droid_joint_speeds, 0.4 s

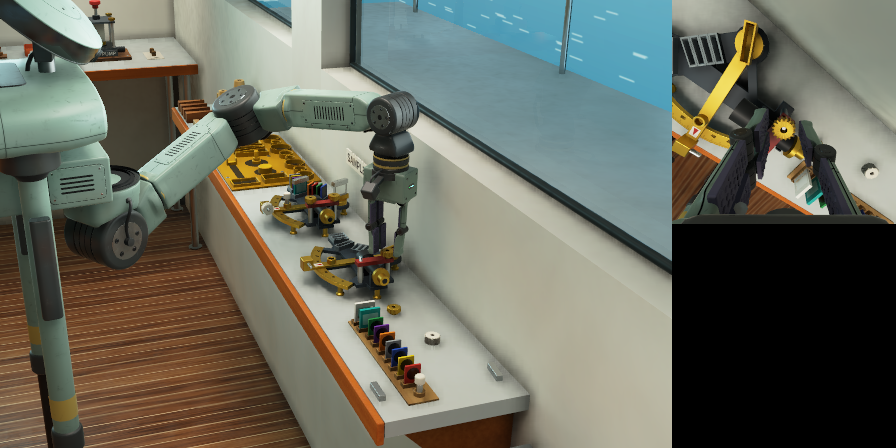R joints -29 114 80 92 66 99 80, 696 -183 97, 0 1 -100, 55 -84 -1, 31. Torso joints 586. Base. Camera -29 -1547 776, 38 84 -38, 91 -41 1

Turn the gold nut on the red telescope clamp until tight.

[-0.01, -0.01, 0.01, -0.01, -0.01, -0.01, -2.06, 0.74, 0.003, 0.000, 0.000, 0.000]
